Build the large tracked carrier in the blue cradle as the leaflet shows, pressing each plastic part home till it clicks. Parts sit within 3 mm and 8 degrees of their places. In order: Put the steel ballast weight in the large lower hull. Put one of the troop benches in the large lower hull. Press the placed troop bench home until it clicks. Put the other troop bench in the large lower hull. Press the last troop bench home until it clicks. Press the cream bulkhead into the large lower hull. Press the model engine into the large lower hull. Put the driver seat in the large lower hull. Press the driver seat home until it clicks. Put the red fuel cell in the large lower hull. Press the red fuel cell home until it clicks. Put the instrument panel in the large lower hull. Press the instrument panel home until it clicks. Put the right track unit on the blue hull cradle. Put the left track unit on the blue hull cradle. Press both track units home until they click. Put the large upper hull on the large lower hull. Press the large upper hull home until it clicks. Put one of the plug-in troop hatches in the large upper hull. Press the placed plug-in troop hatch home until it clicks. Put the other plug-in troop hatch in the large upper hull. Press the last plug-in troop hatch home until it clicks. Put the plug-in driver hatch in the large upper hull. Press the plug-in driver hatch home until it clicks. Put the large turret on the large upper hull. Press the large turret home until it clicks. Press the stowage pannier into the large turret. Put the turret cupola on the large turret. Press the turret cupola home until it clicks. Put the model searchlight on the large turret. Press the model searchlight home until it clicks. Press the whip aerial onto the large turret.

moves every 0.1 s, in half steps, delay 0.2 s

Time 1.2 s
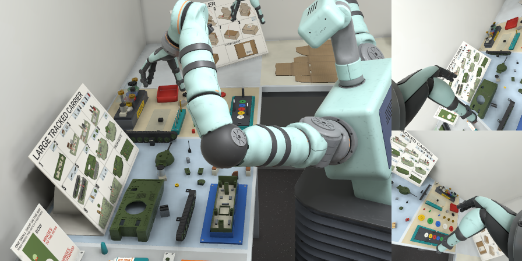C532 R525628619500600500412500547080t513490603i518589604m503590605e599614652 L467630516500600500588500453081t513510603i518411604m503410605e502632449

hold
hold
R507496496498500501500
R503500493495498499500
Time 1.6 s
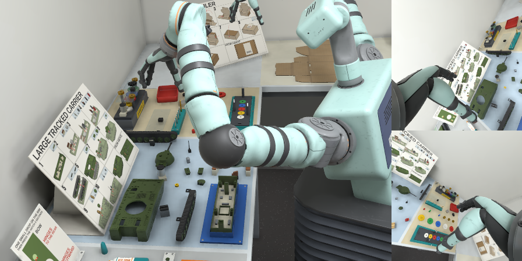C532 R525629620500600500412500547080t513490603i518589604m503590605e599614652 L466631517501600500588499453081t513510603i518411604m503410605e501633450

R500504488490496499500
R500510481483494499500
R503512473476492498500e497516511
R505512465468490498500e498518513
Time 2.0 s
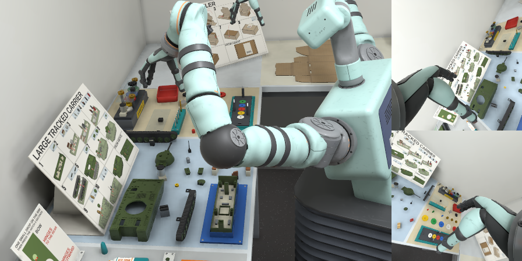C532 R525630617501600495411503546080t513490603i518589604m503590605e598615653 L467630517500600500588500453081t513510603i518411604m503410605e501632449

R507512456461488497500e495522515
R509508448453488495500e495528519
R513502443446490495500e496532521
R518494440438492493500e499536522
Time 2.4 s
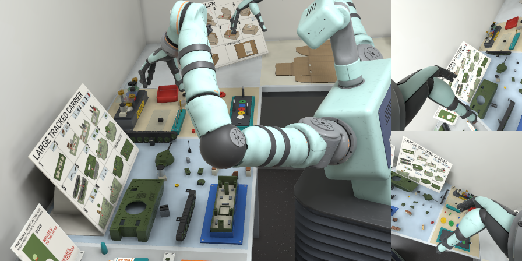C532 R525633608504595469408516536080t513490603i518589604m503590605e598619656 L467630517500600500588500453081t513510603i518411604m503410605e501632449

R523482437428494489500e500540523
R527466440422496486500e502542522
R528446446414498481500e507544524
R530430457407500476500
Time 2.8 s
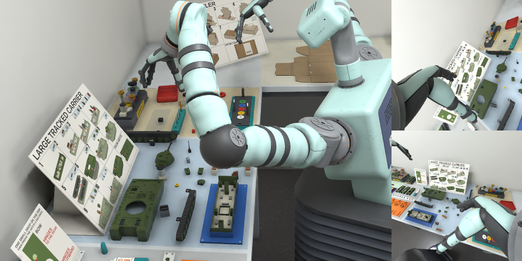C532 R529632595511574434408533521080t513490603i518589604m503590605e598626660 L467630517500600500588500453081t513510603i518411604m503410605e501632449

R530414475403504469500
R527402498399506462500
R518392522394508454500
R508392549391508446500
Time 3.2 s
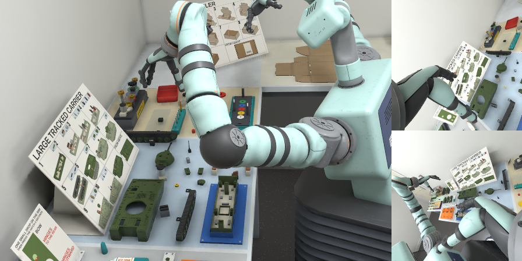C532 R535613585518504402418555487080t513490603i518589604m503590605e600635665 L467630517500600500588500453081t513510603i518411604m503410605e501632449

R497402574391506441500
R485416597390504435500
R475440615390502428500
R467468624390502424500
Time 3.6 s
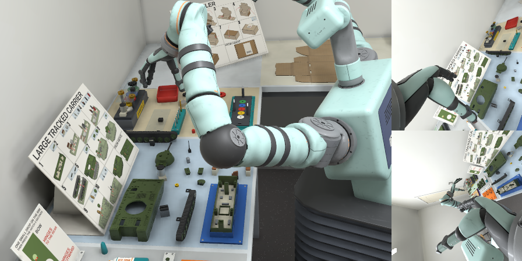C532 R536591595502436424437559449080t513490603i518589604m503590605e606645669 L467630517500600500588500453081t513510603i518411604m503410605e501632449

R462498625392500420500
R460532617395496421500
R462560604396494420500
R469588588400494418500e537522499
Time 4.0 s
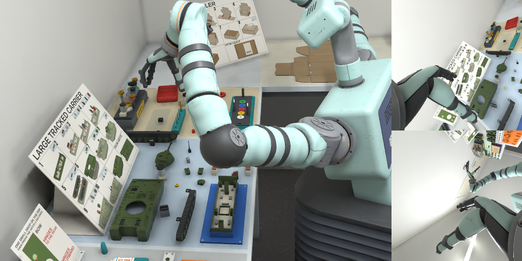C532 R526584627446416500465522409080t513490603i518589604m503590605e615652670 L467630517500600500588500453081t513510603i518411604m503410605e501632449

R477612572405496414500e535520496
R489632556409498412500e533520497
R505650539412500410500e531522498
R523658531421506410500e528524497
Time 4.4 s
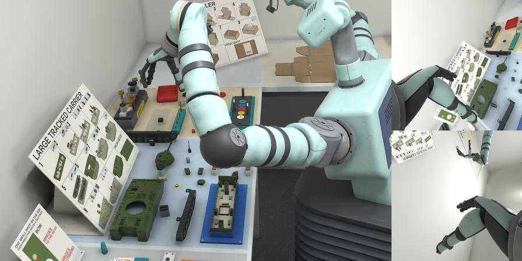C532 R518608647410481539466472410080t513490603i518589604m503590605e624657670 L467630517500600500588500453081t513510603i518411604m503410605e501633449

R542652524433508414500e526526496
R557638517446508421500e523524496
R566622514454508427500e525522495
R573604510463508434500e522518494
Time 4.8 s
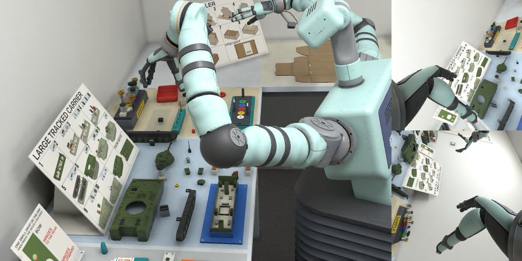C532 R522640653421551534442457431080t513490603i518589604m503590605e630664669 L467630517500600500588500453081t513510603i518411604m503410605e501633450

R577588508471506440500e522518494
R576572506477506449500e525510492
R572558504480504454500e525508492
R567546502485502460500e519506493
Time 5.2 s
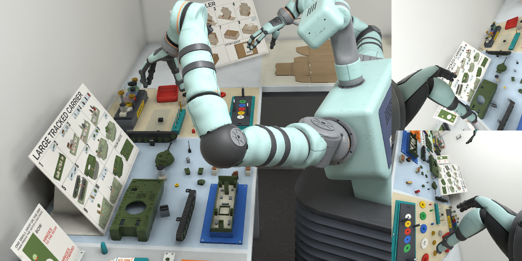C532 R539666655459590516420473446080t513490603i518589604m503590605e636670668 L467630517500600500588500453081t513510603i518411604m503410605e501633450

R559536502490502467500e515502494
R549528501491502473500e513502495
R540518502494500478500e510502497
R529512502495500484500e502500499
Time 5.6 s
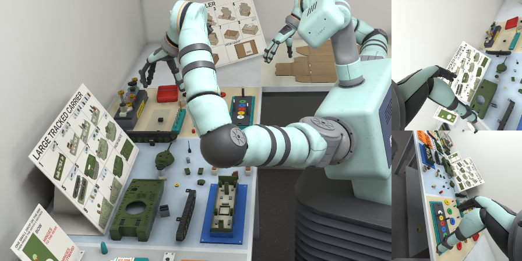C532 R556678655490599503413493451080t513490603i518589604m503590605e641673666 L467630517500600500588500453081t513510603i518411604m503410605e501632449

R519506500497500490500
hold
hold
hold
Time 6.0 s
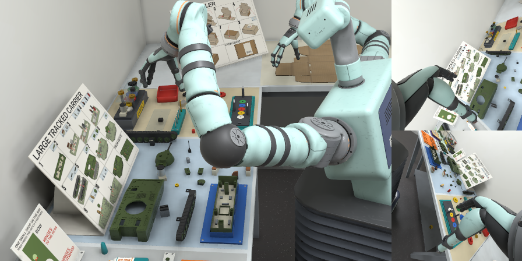C532 R562681656499600500413499451080t513490603i518589604m503590605e643674665 L467630517500600500588500453081t513510603i518411604m503410605e501633450

hold
hold
R503494498
hold
hold
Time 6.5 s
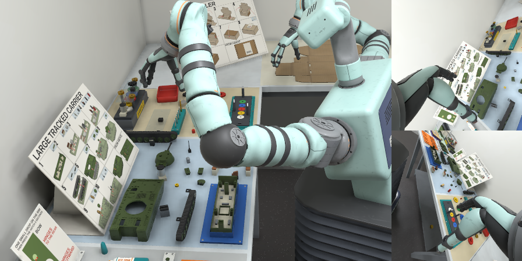C532 R562681656500600500413500451080t513490603i518589604m503590605e643674665 L467630517500600500588500453081t513510603i518411604m503410605e501633450

hold
L505512492500508500500
L509528488500518500500t500498501i500502501m500503500
L513546483501528502500t500492501i500508501m500508500
L517562478500538500500t500489501i500511501m500512500
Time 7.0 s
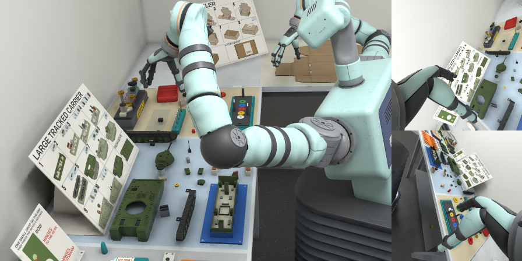C532 R562681656500600500413500451080t513490603i518589604m503590605e644674665 L467632517500600500587500451081t513510603i518411604m503410605e502633448

L519578473500546500500t500488500i500512500m500512500
L521588469500552500500t500488500i500511500m500512500
L523592468500556500500t500488500i500511500m500512500
L522590471502556499500t500486500i500512500m500512500
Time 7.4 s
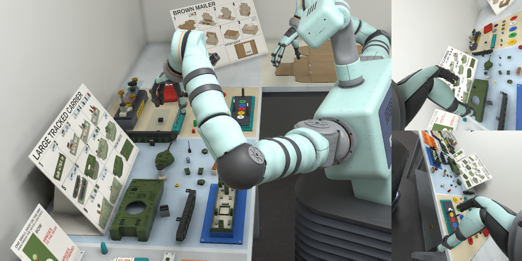C532 R562681656500600500413500451080t513490603i518589604m503590605e644674665 L470646513500600500570500429065t513500605i518422605m503422605e511638437

R502498499 L520586472502552499500t500487500i500511500m500512500
L519578473500548500500t500494499i500503499m500502499
L517566478500540500500t502478494i500514497m500507498
L513552483500532500500t500499500i500503500m500503500e501510495
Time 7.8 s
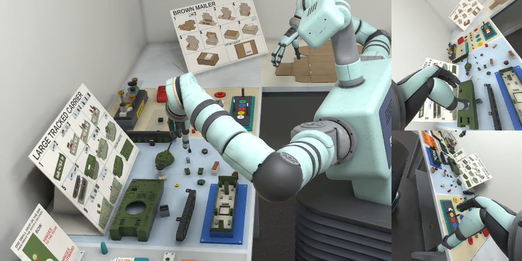C532 R562681655500600500413500451080t513490603i518589604m503590605e644674665 L475666506500600500536501407036t513485605i518436606m504436605e526638428

L511536487498524501500t501491498i500507499m500505499
L508524490498518501500t502477490i499517494m500511497
L506514494499510498500t499505502i500497501m500500501
L502506496500504500500t499512503
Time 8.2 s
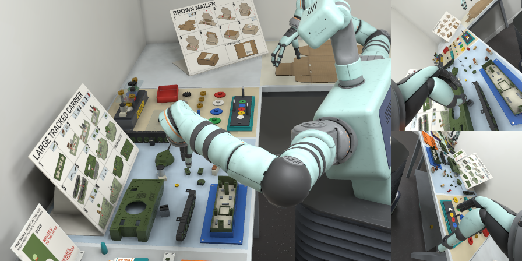C532 R562681655500600500413500451080t513490603i518589604m503590605e644674665 L478678502499600500511500401020t513475603i518444605m504441604e529639427

L501502497500502500500
hold
Li500499500
hold
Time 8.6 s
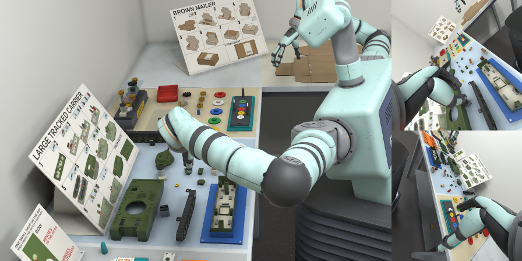C532 R562681655500600500413500451080t513490603i518589604m503590605e644674665 L478681502500600500506500400019t513475604i518443605m503443605e528640427

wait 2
L503494498
hold
L503496498
hold
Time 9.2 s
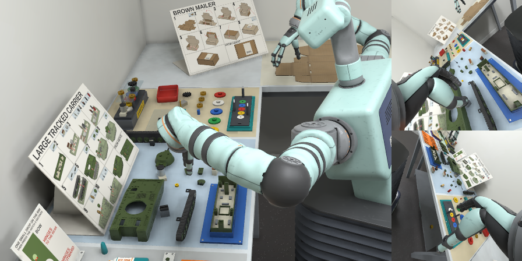C532 R562681655500600500413500451080t513490603i518589604m503590605e644674665 L478681502500600500506500400026t513480604i518441605m504442605e528640427

hold
B500500501
B501496509
B502490524
B503483540
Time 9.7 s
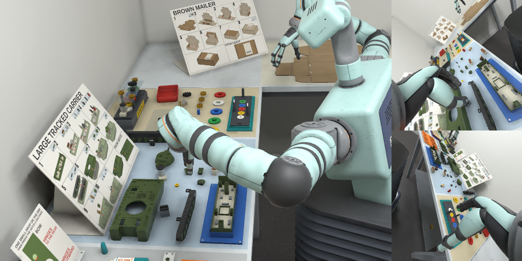C532 R561681655500600500413500451080t513490603i518589604m503590605e643674665 L478681501500600500506500400026t513480604i518441605m504442605e529640426

B505478553
B506475562
B506473565
B506473564
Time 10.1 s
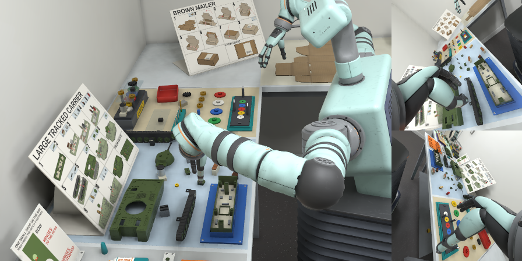C532 R548681656500600500420500439080t513490603i518589604m503590605e630674675 L486681492500600500520500402026t513480604i518441605m504442605e543640425

B506476558
B505481548
B503487533
B501493516
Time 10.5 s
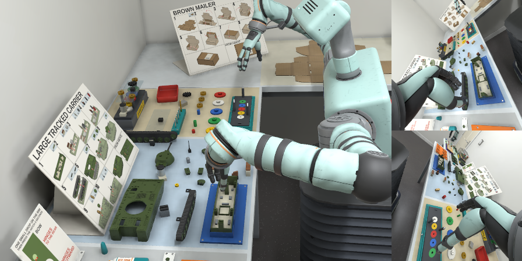C532 R528681655500600500433500426080t513490603i518589604m503590605e605674688 L498681482500600500538500407026t513480604i518441605m504442605e567640426

hold
hold
hold
hold
